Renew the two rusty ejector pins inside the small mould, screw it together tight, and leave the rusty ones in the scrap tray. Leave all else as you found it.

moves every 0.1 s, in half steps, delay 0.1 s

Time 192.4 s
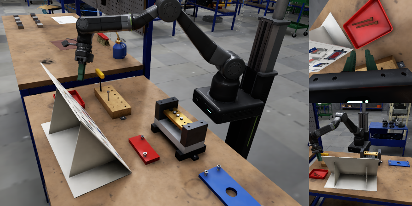C531 R425628503493591460484539591022e517548529

R568476480529398532500
R568476480529396528500
R568476480529394523500
R569476478529394519500
R569478478527394513500
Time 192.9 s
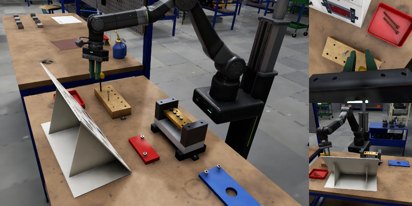C531 R442622498496598480409504540022e531535521

R565484481524396510500
R554504486521406503500
R538524492518420500500
R520538496512442499500
R509536500507466499500
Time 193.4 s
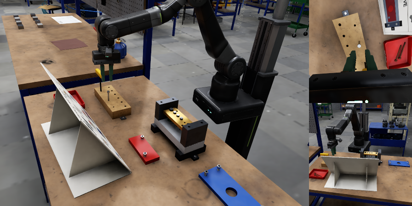C531 R455623494500600498409499458022e539530515

R504522502503486499500
R502506501500496500500
hold
hold
hold
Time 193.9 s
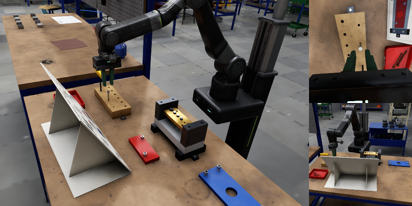C531 R456627494500600500414500449022e538531514

hold
hold
R501498503
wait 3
R502512501
R502526501
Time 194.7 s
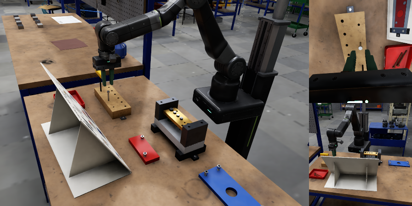C531 R456627494500600500414500449022e538531514

R502536501
R501536503
R501528503
R502518501
R502508501
